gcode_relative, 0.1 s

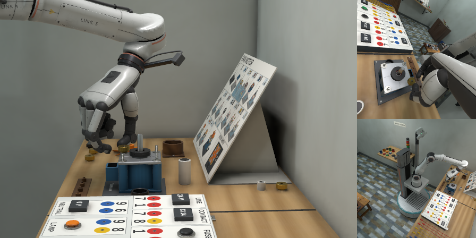R 484 180 78, 1 0 -100, -64 -77 -1, 9, tips 24 45 155, 25 88 157, 9 62 105, -14 57 94, -30 55 84. Base. Camera 672 -1046 390, -4 98 -19, 100 4 0

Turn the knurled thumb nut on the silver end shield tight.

G91 G1 X2.3 Y-1.8 Z0.6 A0.0 B0.0 C0.0 S7.6
M100 (base) 0.0 0.3 0.1
